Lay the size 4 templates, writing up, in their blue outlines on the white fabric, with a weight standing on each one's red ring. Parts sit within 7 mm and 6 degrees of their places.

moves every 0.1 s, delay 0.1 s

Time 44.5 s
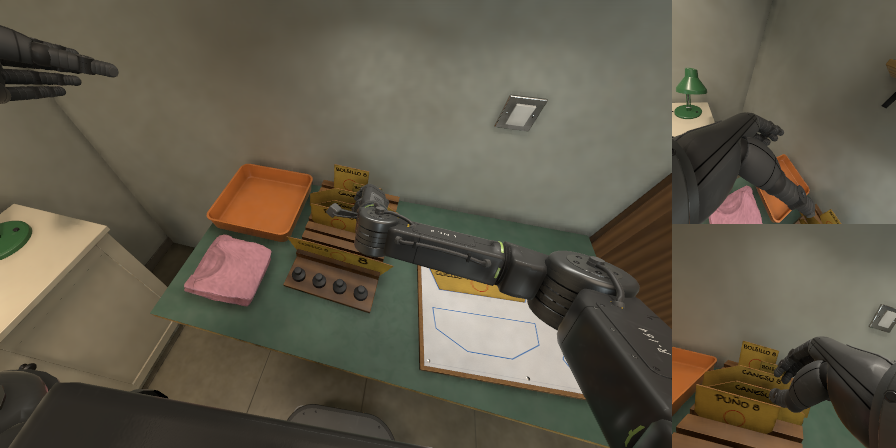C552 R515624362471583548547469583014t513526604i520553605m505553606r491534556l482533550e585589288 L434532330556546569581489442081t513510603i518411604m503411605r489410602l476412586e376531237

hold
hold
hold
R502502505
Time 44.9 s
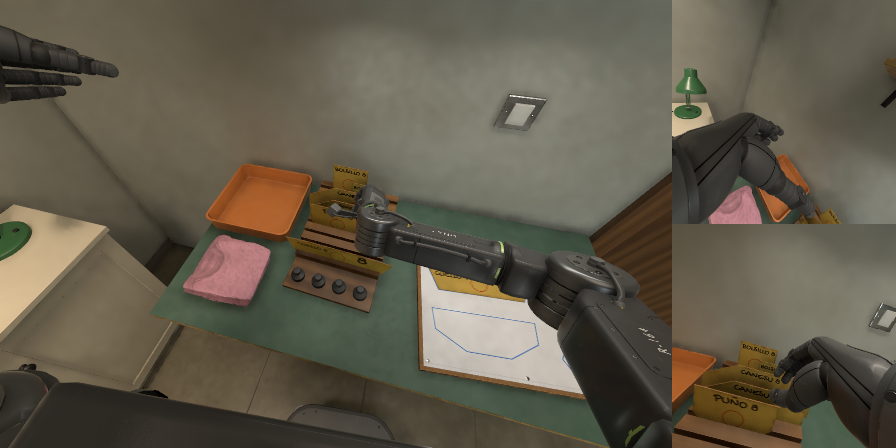C552 R515624362471583547547469583014t513526604i520553605m505553606r491534556l482533550e584589288 L434532330556546569581489442081t513510603i518411604m503411605r489410602l476412586e376531236

R505506512
R507513523
R508519531
R508525536e481503506
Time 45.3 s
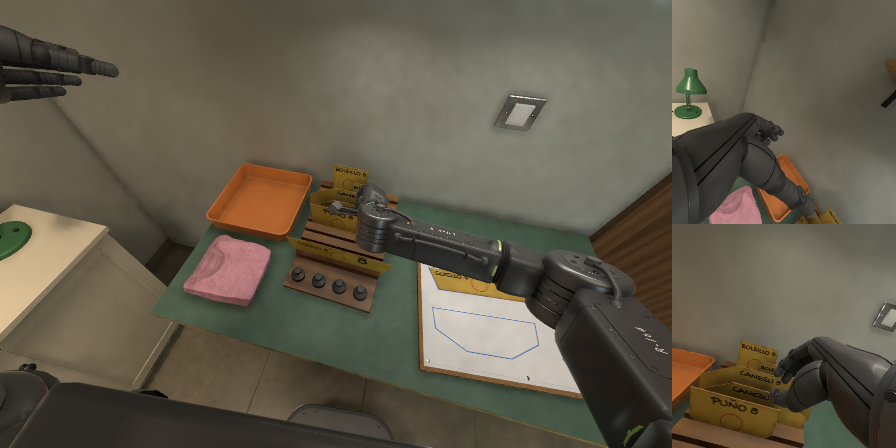C552 R516626366471583547547469583014t513526604i520553605m505553606r491534556l482533550e583589288 L434532330556546569581489442081t513510603i518411604m503411605r489410602l476412586e376531237

R507527536501500501500e478503507
R505524529
R503518520
R502509510
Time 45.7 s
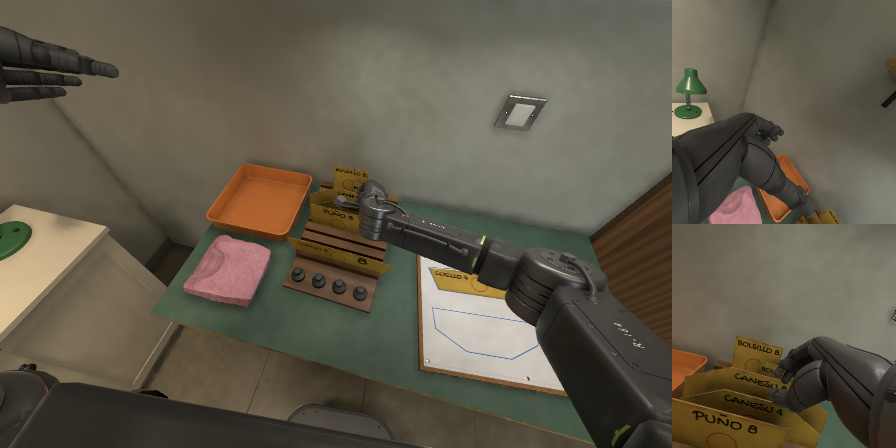C552 R518635379471583548547469583014t512526604i520553605m505553606r491534556l482533550e576590290 L434532330556546569581489442081t513510603i518411604m503411605r489410602l476412586e376531236

R501503503
hold
hold
hold
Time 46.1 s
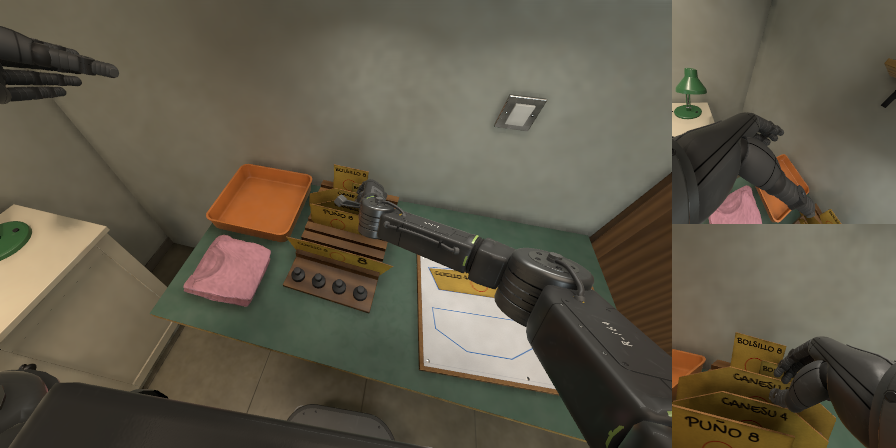C552 R518638381471583548547469582014t512526604i520553605m505553606r491534556l482533550e574591291 L434532330556546569581489442081t513510603i518411604m503411605r489410602l476412586e376531236

R499508501
R496516503
R494523504500501500500
R493524504
R493523503
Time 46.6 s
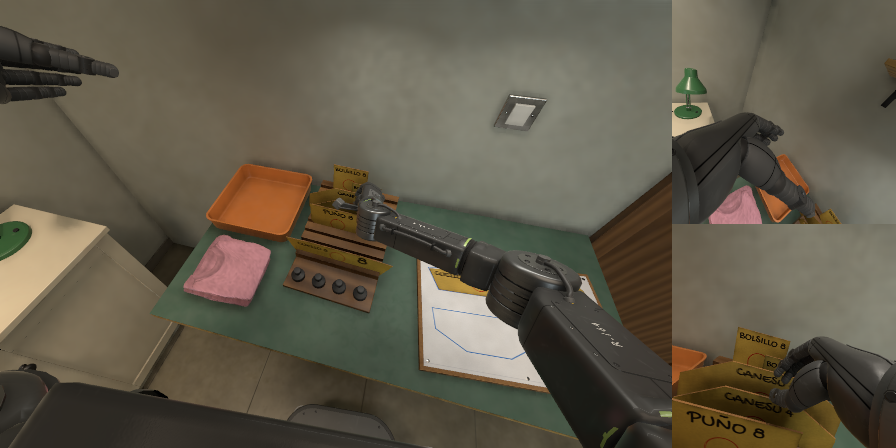C552 R517642383471583548548469582014t512526604i520553605m505553606r491534556l482533550e570593290 L434532330556546569581489442081t513510603i518411604m503411605r489410602l476412586e376531236

R494520502t500502500i500497500m500496500
R496516500t500504500i500495500m500494500
R497512499t500504500
Rt500504500i500495500m500494499
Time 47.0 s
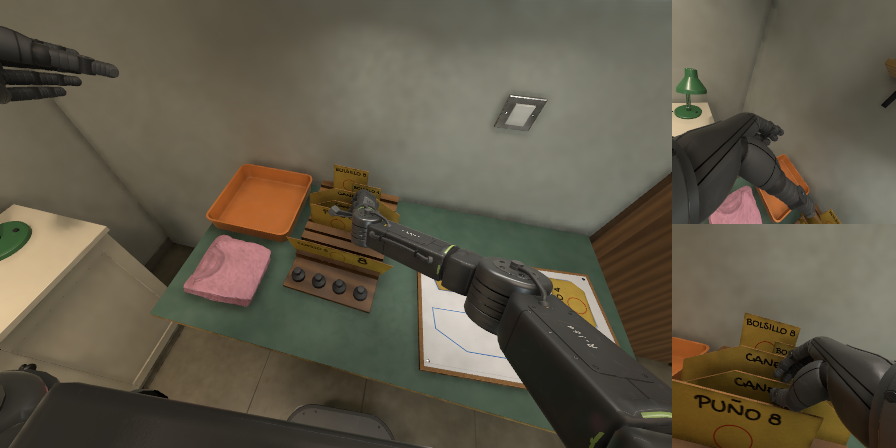C552 R515650384471583548548469582010t513528604i520550605m505550606r491534556l482533550e563596290 L434532330556546569581489442081t513510603i518411604m503411605r489410602l476412586e376531236

Rt500504500i500495500m500494499
R500499498t500504500i500495500m500495500
Rt500504500i500496500m500500499
R500499498t501508497i499496498m500496497r500500499l501500499
